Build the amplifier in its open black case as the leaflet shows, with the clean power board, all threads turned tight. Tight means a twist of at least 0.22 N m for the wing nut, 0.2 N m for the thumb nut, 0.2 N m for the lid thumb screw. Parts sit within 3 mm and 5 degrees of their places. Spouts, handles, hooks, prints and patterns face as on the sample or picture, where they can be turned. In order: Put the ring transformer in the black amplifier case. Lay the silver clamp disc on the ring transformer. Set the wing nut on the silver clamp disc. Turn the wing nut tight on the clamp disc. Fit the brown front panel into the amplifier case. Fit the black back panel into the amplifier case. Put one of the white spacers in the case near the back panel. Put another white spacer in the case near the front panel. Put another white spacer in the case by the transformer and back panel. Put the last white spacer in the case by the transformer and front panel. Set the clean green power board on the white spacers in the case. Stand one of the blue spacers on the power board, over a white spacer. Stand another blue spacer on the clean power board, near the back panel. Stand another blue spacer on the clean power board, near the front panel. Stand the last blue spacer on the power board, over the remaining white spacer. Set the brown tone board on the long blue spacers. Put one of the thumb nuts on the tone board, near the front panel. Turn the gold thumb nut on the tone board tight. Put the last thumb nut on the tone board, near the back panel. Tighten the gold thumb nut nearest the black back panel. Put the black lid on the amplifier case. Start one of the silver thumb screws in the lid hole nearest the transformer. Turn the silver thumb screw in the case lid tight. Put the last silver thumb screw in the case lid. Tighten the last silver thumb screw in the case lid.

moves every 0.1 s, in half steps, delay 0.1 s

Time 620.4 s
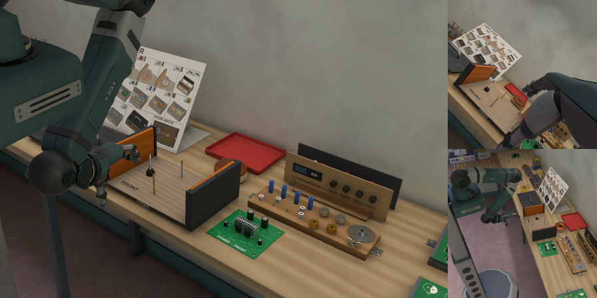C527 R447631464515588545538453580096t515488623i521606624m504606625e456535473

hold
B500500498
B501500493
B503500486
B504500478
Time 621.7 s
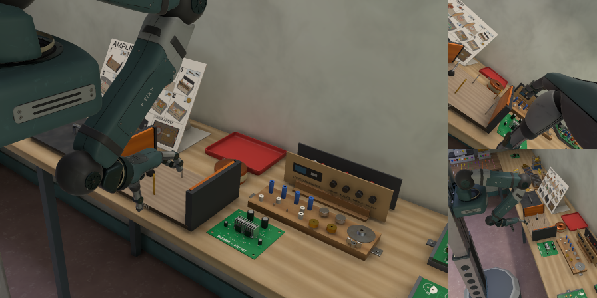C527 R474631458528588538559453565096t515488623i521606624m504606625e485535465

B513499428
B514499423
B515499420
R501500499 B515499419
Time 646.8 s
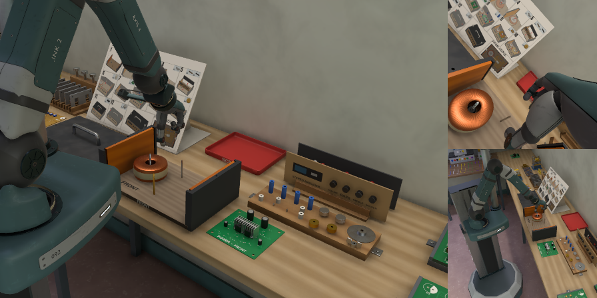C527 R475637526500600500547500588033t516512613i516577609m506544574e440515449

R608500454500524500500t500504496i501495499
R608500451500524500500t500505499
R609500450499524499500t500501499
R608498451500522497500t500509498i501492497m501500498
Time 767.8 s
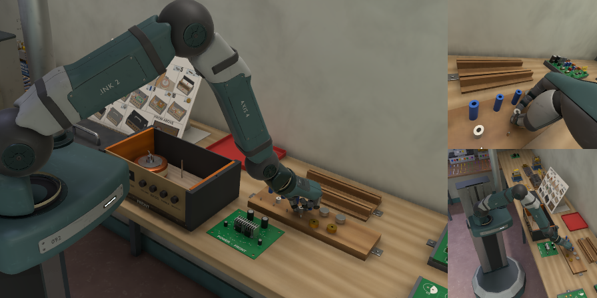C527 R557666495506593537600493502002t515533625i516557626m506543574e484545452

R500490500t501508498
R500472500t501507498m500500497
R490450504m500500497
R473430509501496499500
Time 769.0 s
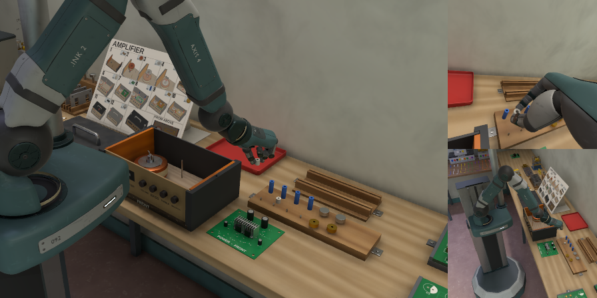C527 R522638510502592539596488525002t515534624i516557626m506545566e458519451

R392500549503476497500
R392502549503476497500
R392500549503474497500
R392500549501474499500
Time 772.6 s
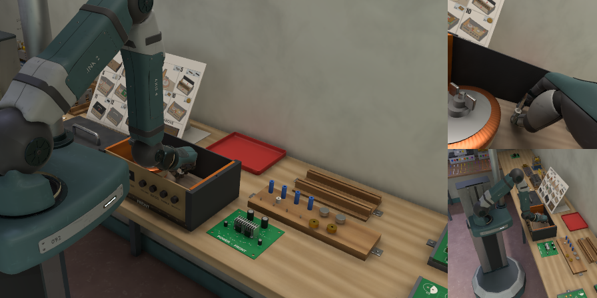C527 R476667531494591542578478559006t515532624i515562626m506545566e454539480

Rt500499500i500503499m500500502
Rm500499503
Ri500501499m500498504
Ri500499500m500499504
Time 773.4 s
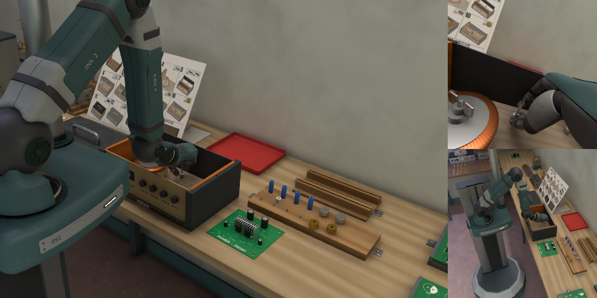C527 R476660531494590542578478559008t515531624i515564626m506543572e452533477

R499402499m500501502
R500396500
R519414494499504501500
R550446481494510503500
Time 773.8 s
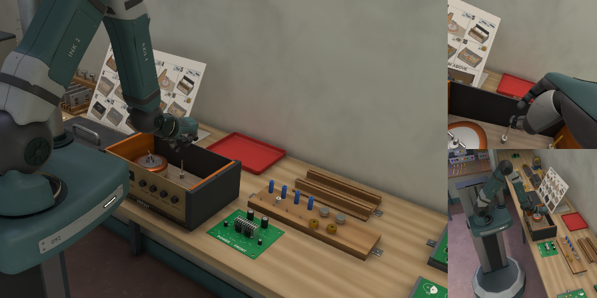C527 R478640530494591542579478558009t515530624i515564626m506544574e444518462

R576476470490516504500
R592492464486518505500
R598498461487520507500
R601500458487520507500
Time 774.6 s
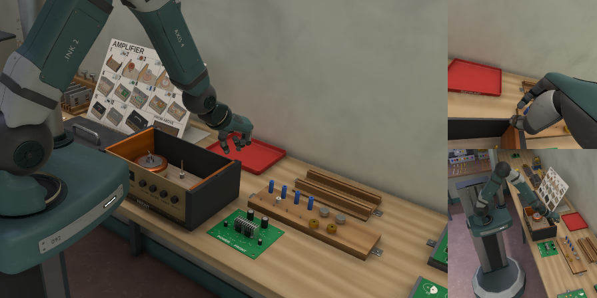C527 R516637514494596527593496537009t515530624i515564626m506544574e455518452

R598516458490514507500
R589538461491514508500
R580558466493512507500
R568568470494510505500
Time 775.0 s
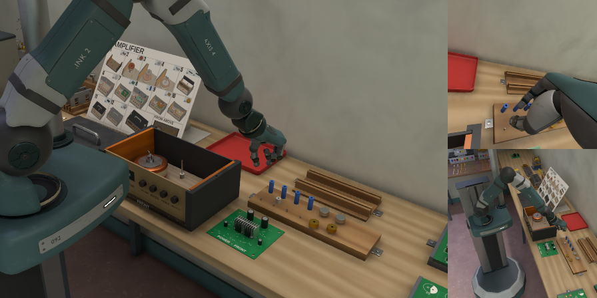C527 R534645507490597521596504528009t515530624i515564626m506544574e466525453

R552562476496506504500
R536544483497504503500
R522524488
hold
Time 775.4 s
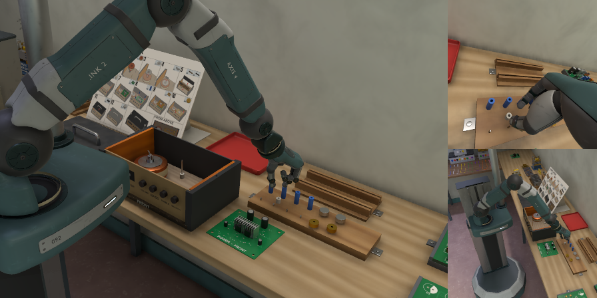C527 R543655503488598519597507524009t515530624i515564626m506544574e474533454

R502502496500500500500
hold
hold
R498512504
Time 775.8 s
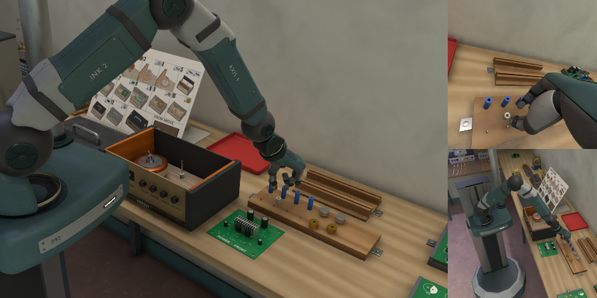C527 R543655502488598518597507524009t515530624i515564626m506544574e474534454

R497526508
R497540511500498500500
R497546508
R498538504
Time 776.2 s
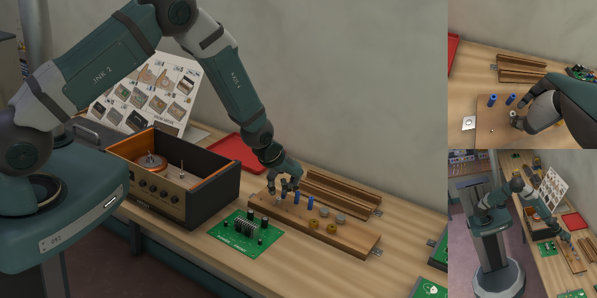C527 R542663504488598518597508525009t515530624i515564626m506544574e477539457

R499524501
R500510500
R500502500
hold
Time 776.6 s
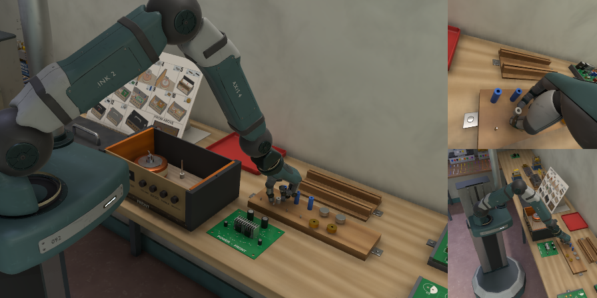C527 R542666505488598518597507525009t515530624i515564626m506544574e478541458

hold
Rt500504500i500495500
hold
Rt500504500i501494500
Rt500504500i501494500
Rt500499500i500498500
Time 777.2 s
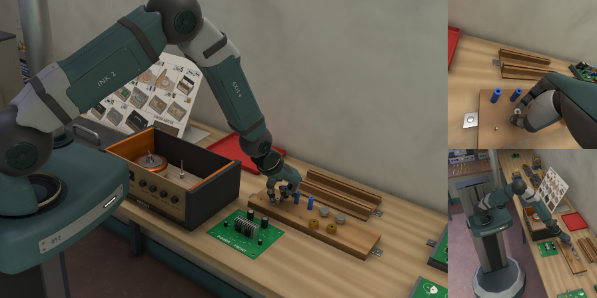C527 R542666505488598518597507525003t515534624i516559626m506544574e478541458

Rt500503499i500495498m500500499
Rt501505498m500500497
Rt501508498i501494498
R500490500m500500497
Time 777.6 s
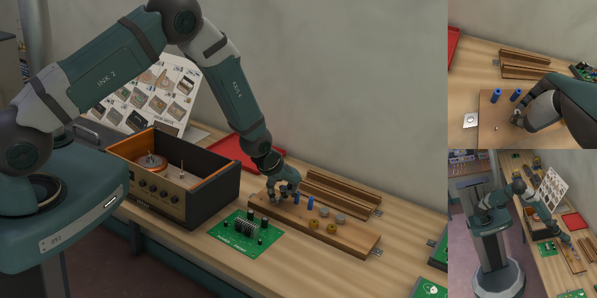C527 R542666505488598518597507525002t515534624i516557625m506544572e478541458

R500474500t500506499m500500497
R494450500t500505499m500500497
R482426501500498500500m500500497
R462412500499496501500
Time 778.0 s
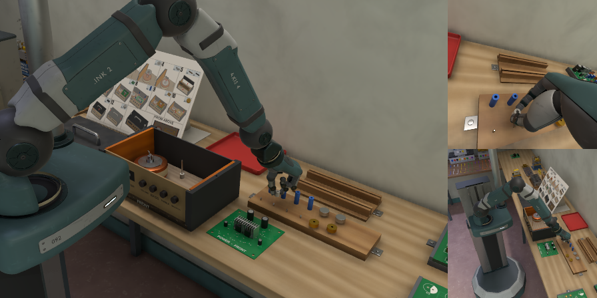C527 R541656505488598519596507525002t515534624i516557626m507544568e474534455

R442412502500494503500
R423426503498492504500
R409442505498490504500
R399464506498488504500
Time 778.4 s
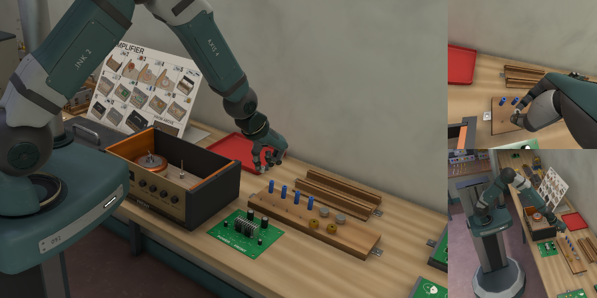C527 R526640505485597517595509530002t515534624i516557626m507544568e460520451

R391484506497488506500
R387496507497486506500
R385500509497484506500
R385502509497484506500
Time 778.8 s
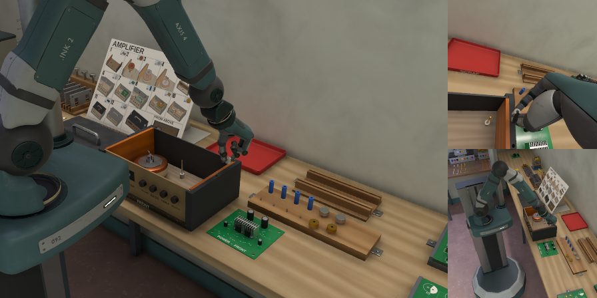C527 R503638506481597514591512540002t515534624i516557626m507544568e449513448

R385502509497482506500
R384502510497480506500
R384500510497480506500
R385502509498478504500
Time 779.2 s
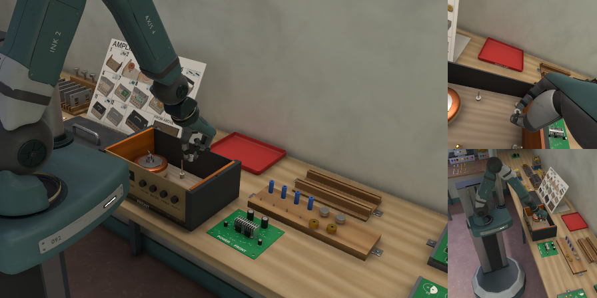C527 R479638507476597509584516552002t515534624i516557626m507544568e439509447

R388506509498478504500
R409514508498482504500
R445526508497488503500
R473526506
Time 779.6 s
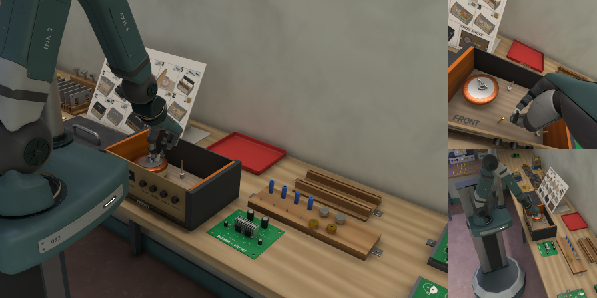C527 R461641508473596505576518562002t515534624i516557626m507544568e434509448

R488514505
hold
R496500501500500500500
hold
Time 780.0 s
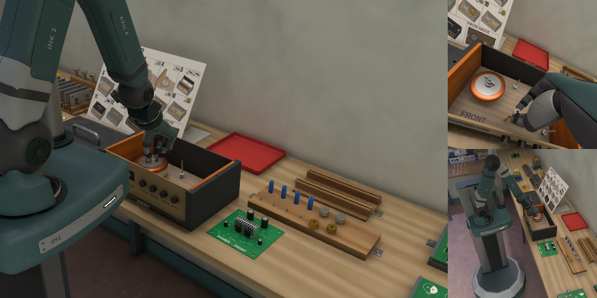C527 R460642509472596504576519563002t515534624i516557626m507544568e434509450

R500500500
R500502500
R501518501
R504534504
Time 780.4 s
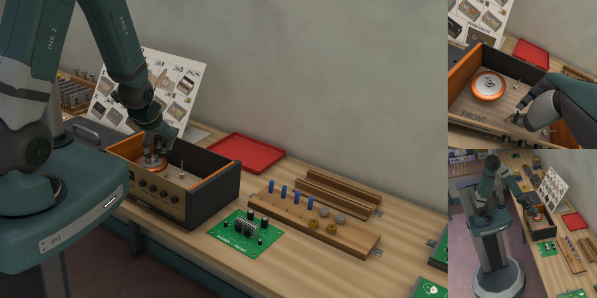C527 R460644509472596504576519563002t515534624i516557626m507544568e435510452

R504538504
R501536501
R500530500499502501500
R500528500496504504500
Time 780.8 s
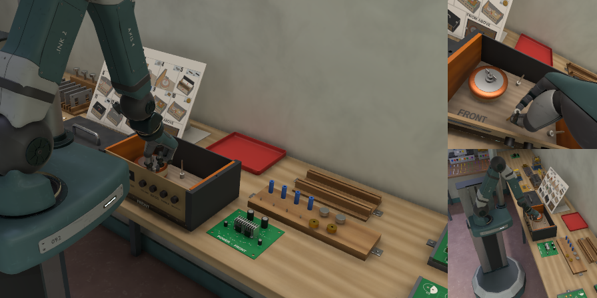C527 R460652509472596504576520562002t515534624i516557626m507544568e439514458

R500528500491502505500
R500528500488498505500
R499524501489492502500
R499526501492488500500
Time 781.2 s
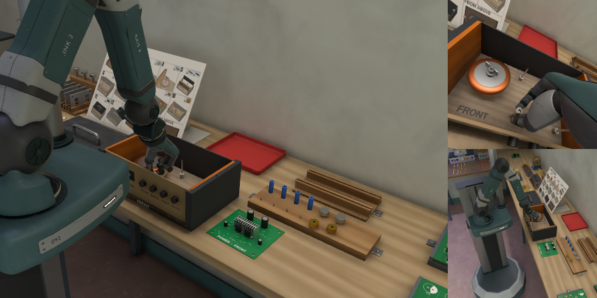C527 R460657509469595497574527562002t515534624i516557626m507544568e442518463

R499530501494488497500
R499536501497490497500
R500538500499494499500
R500534500
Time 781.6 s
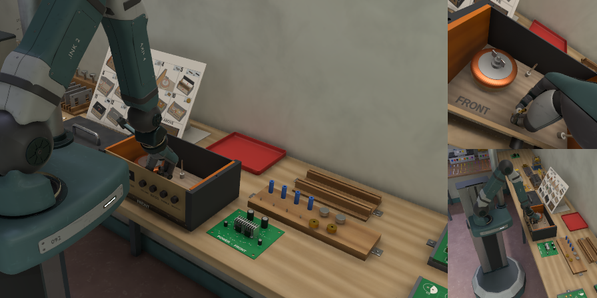C527 R460664510471595492570527566002t515534624i516557626m507544568e445523469

R500520500
hold
hold
Rt502505499i501497499m500500499
Rt500502500i500499500
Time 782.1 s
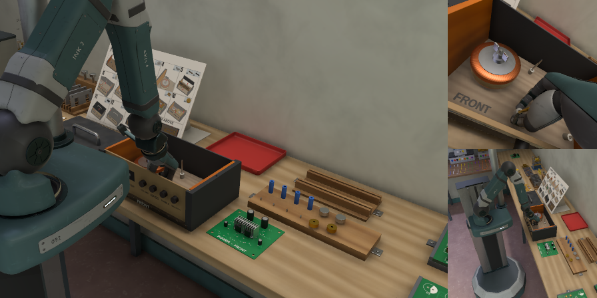C527 R460667510471595492570527566002t515533625i516557626m507544567e446525471

Rt500499500i500501500m500500501
Rt500497500i499503500m500500501
Rt500495500i499504500
hold
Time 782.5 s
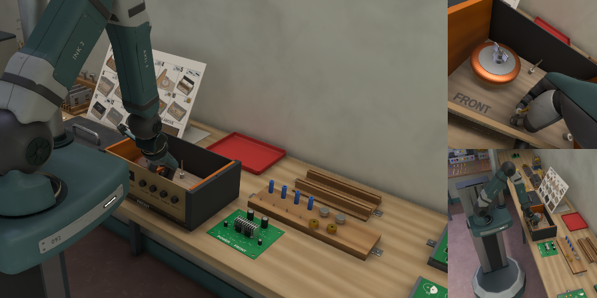C527 R460667510471595492570527566006t514531625i516559625m507544568e446525471

Rt500499500i500503500
Ri500503500
Ri499503500
Ri499503500
R500498500
R500482500
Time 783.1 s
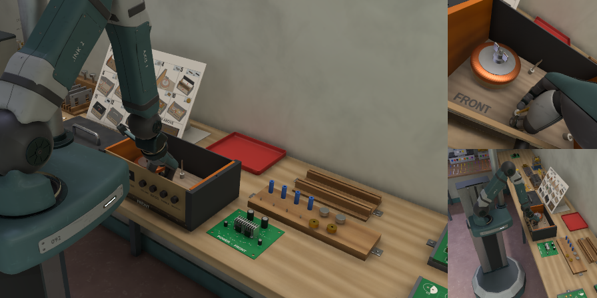C527 R460667510471595492570527566009t514530625i515562625m507544568e446525471

R500460500i500502500
R499432499i500501500m500500502
R500412500m500499504
R500406500i500499500m500499505
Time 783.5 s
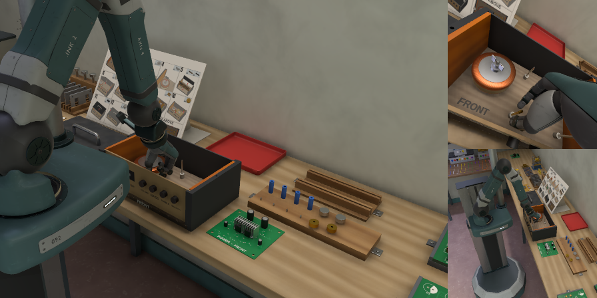C527 R460654510471595492570527566009t514530625i515564625m507544570e440516461

R499412499i500499500
R500432500t501501500
R500456500m500501502
R501480501
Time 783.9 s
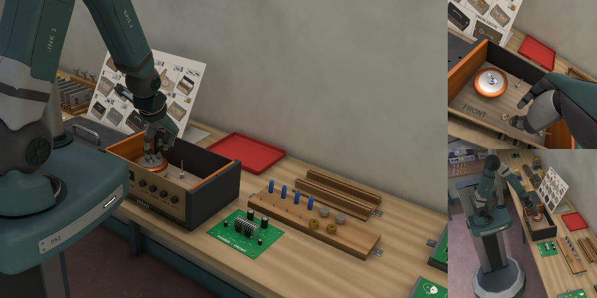C527 R460639509471595492570527566008t515530625i515563625m507543573e433509449

R500494500
hold
hold
B501500500
B508500495
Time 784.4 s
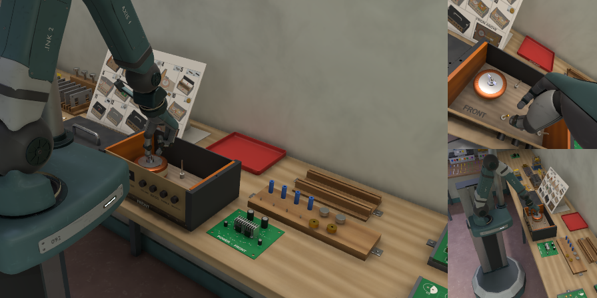C527 R460638509471595492570527566008t515531625i515563625m507544574e433508448

R500500500 B520500487
B535499477
B547499468
R503500497 B556498464
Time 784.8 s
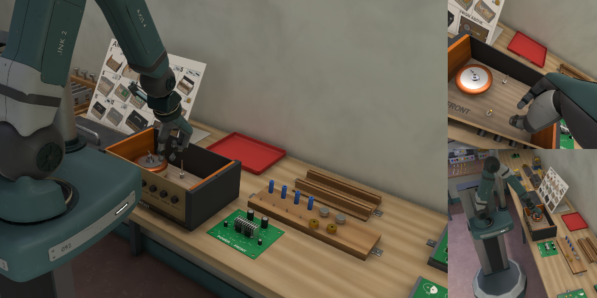C527 R477638500470595493574527562008t515531625i515563625m507544574e446508440

B560498461
B559498462
B555498466
B547499471
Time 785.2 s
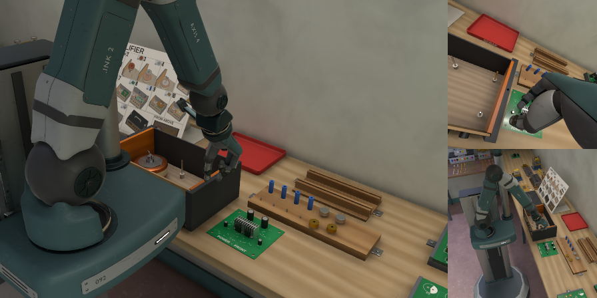C527 R506638478470595497580527553008t515531625i515563625m507544574e468508422

B535499478
B521499486
R497500503
R497500503
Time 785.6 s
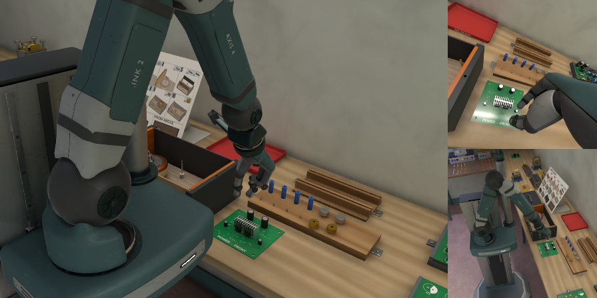C527 R517638468469595498583527549008t515531625i515563625m507544574e477508414

hold
hold
hold
hold
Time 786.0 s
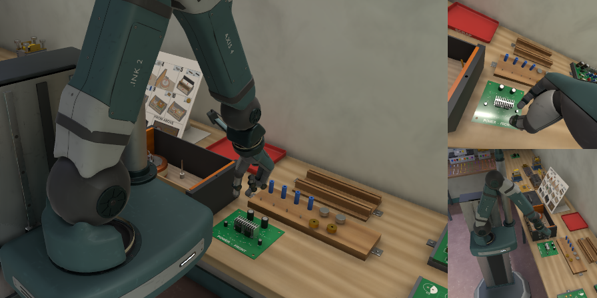C527 R517638469470595498582527550008t515531625i515563625m507544574e477508415

hold
hold
B500500500
Rt500497500i500505501m499499502
Rt499486502i500517503m499501516
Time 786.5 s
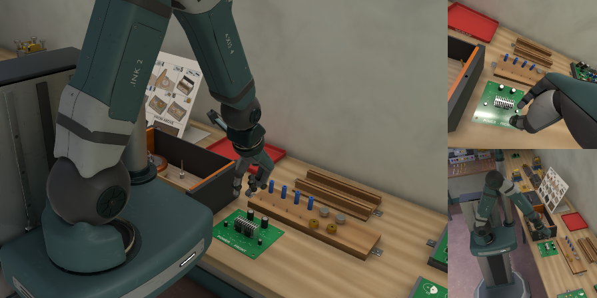C527 R516638469470595498582527550008t515530625i515563625m507544574e477508415

Rt500471502i502531502m497519539
Rt500464499i502535498m497552547
Rt501469496i506527496m498556535
Rt500482496m500545513
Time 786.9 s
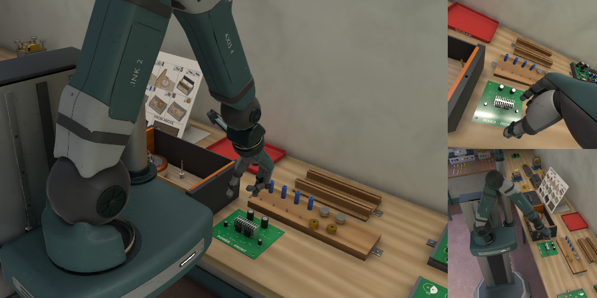C527 R516638469470595498582527550069t515500626i517596627m503572621e477508415

Rm501522501
hold
hold
R501506504502494496500t500508501i500496501m500496499
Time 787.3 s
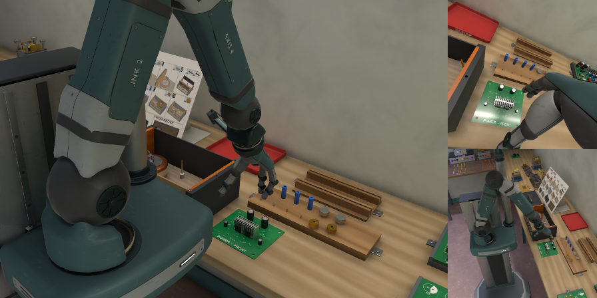C527 R516638469470595498582527550096t515488623i521606624m504605626e477508415

R501516510503488492500t500511501i500488501m500489499
R504526516505482487500t500515501i500487501m500489500
R506534521505476482500t500512500i500488500m500488500
R506538524506472478500t500512500i500489500m500488500
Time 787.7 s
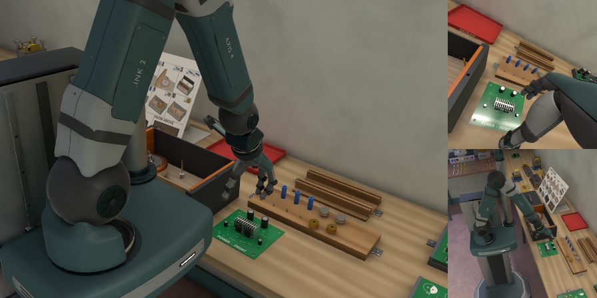C527 R517642471477597498579520558079t515501624i521593626m504595625e480511419

R503538524506472478500t500513500i500488500m500488500
R503536524506474478500t500514500i500488500m500488500
R503534521505476479500t500512500i500488500m500488500
R502528517505482485500t500499500i500499500m500499500
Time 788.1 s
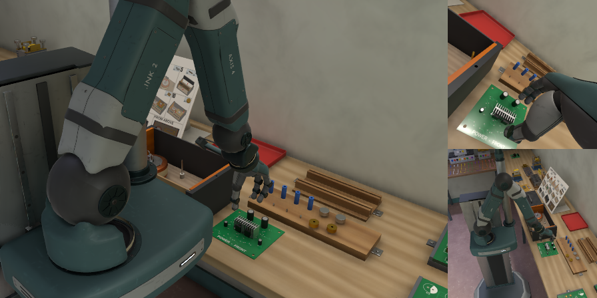C527 R519650476493600498567506574050t515516624i521580626m504581625e485516427

R501518510503490489500t500504499i500496499m500498499
R500508506t500498500i500499500m500499500
R499502501501498499500t500506499i500493499m500496499
Rt500503500i500497500m500496500
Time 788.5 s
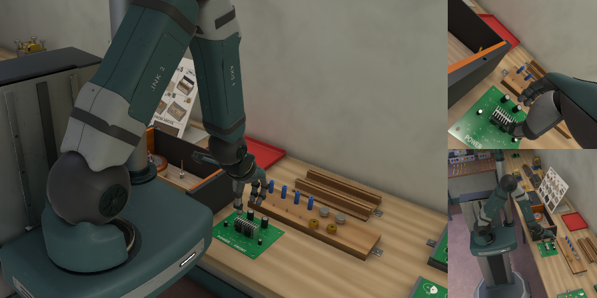C527 R520654478500600500562500578043t515518624i521575625m504577625e486518430

Rt500501500i500499500m500500501
Rt500506499i500497500m500498500
R500504500t500499500i500501500m500501500
R500518500t500505500i500497500m500498500
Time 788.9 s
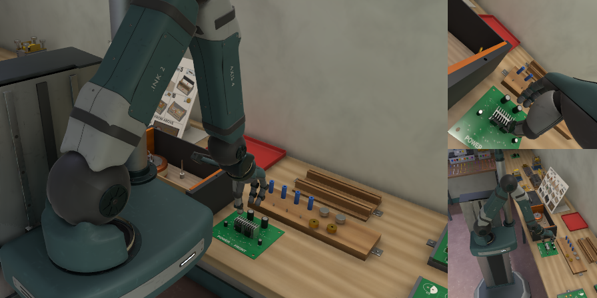C527 R520654478500600500562500579036t515523624i521571625m504575625e487519430

R500536500t500498500i500501500m500501500
R500550500499498499500t500504500i500497500m500498500
R500556500t500497500i500502500m500498500
R500546500500500500500
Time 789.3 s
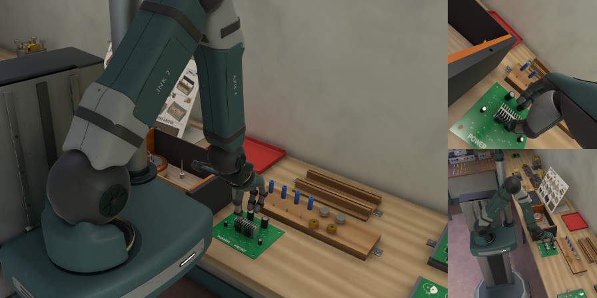C527 R520662478501600499561500579034t515524624i521570625m504574625e492526437

R500530500
R500514497
hold
hold
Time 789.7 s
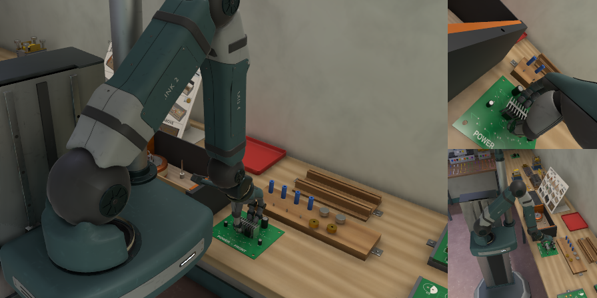C527 R520668478501600500561500579037t515521624i521573625m504573625e494529439

hold
Rt500506500i500494500m500493500
Rt500511500i500489500m500488500
Ri500489500m500488500
Rt500504501i500496501m500500499
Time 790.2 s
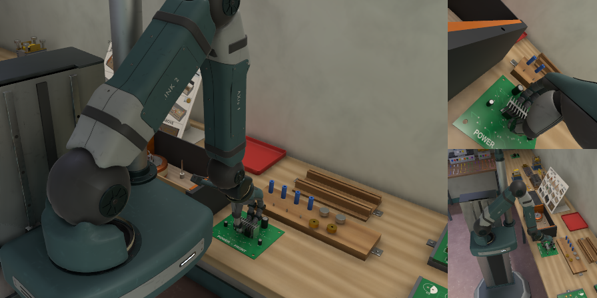C527 R520668478501600500561500579023t515527624i521566625m504565626e494529439

Rt500501499i500501499m500502499
R500500500t501507497i500498498m500500498
Rt501512496i499494497m500497499
hold
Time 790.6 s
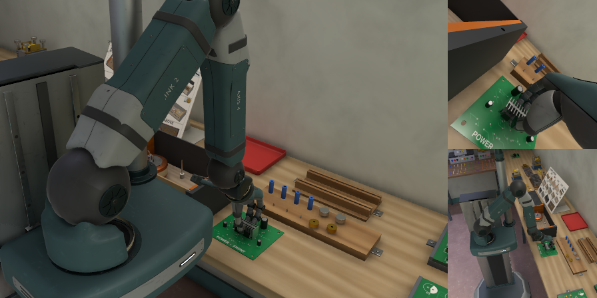C527 R520668478500600500561500579021t515529623i521565625m504566625e494529439

R500494500t501511497i499491498m500494499
R500478500t501511497
R500454500
R500422500t501512497i500491497
